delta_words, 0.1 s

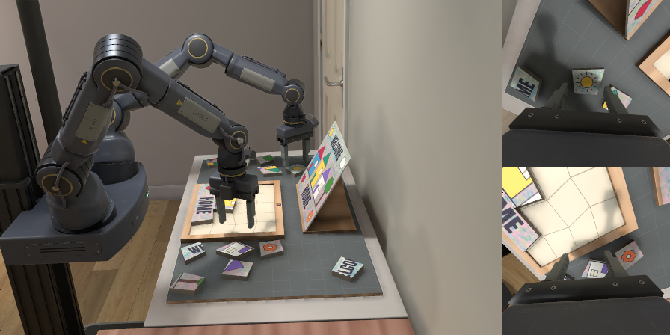R -74 632 1148, 0 100 0, 91 0 -41, 67. L 104 648 1554, 0 100 1, -86 0 -52, 68. Base. Camera 697, -2 39 92, 100 6 0

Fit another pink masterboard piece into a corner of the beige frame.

R left 3 down 9 near 45 cw 20 L right 0 B500500500
